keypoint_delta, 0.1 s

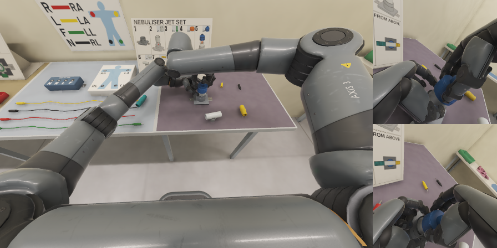R 72 388 495, 2 100 0, 93 -2 37, 37, tips 15 21 123, 26 72 124, 6 78 124, -14 43 56. L 70 428 500, 72 38 -58, -63 0 -78, 20, tips 16 -22 122, 26 -71 125, 6 -45 63, -14 -43 56. Base. Camera 483, 0 82 57, 100 0 0

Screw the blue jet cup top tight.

R500500500512500504484501492t508528491i499487497m500484495r500500500 L501503499510500513491500490t503481495i498523492m500500500r500500500 B500500500
